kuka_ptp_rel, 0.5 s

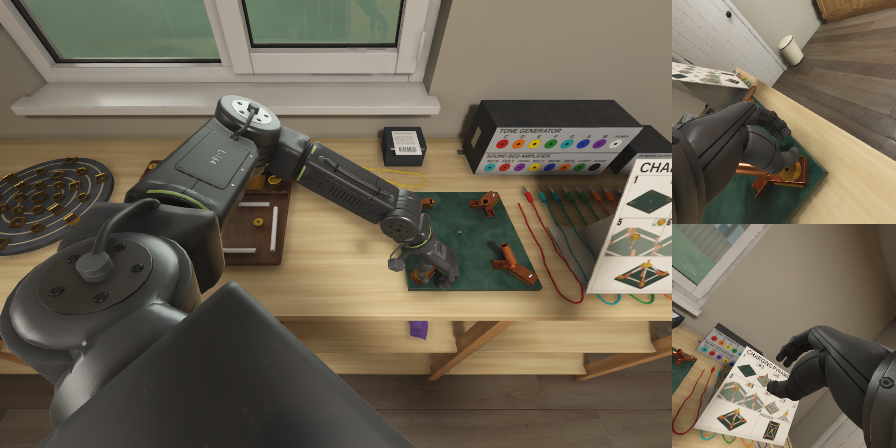R joints 86 92 -81 126 64 -19 30, 509 -291 372, 59 27 -76, 69 32 65, 28, tips 13 19 105, 20 59 105, 5 60 105, -8 34 55, -18 33 50. L joints 77 43 -110 102 71 -27 2, 470 78 46, 0 0 -100, -42 91 0, 22, tips 18 -28 102, 20 -63 105, 5 -63 105, -8 -33 55, -18 -33 50. Torso joints 740. Base. Head 40 52. Camera 109 45 624, 47 40 -79, 64 -77 0

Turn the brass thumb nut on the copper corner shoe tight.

R: PTP_REL {A1 -0.06, A2 0.05, A3 -0.03, A4 -0.12, A5 0.32, A6 0.16, A7 -0.34}
L: PTP_REL {A1 0.28, A2 0.17, A3 -0.13, A4 -1.06, A5 2.60, A6 0.28, A7 -2.77}
L: GRIP(40.3)
L: SET_thumb({thumb_x -0.4, thumb_y 11.4, thumb_z 1.6})
SET_base({forward -0.1, left 0.2, turn_left 0.04})
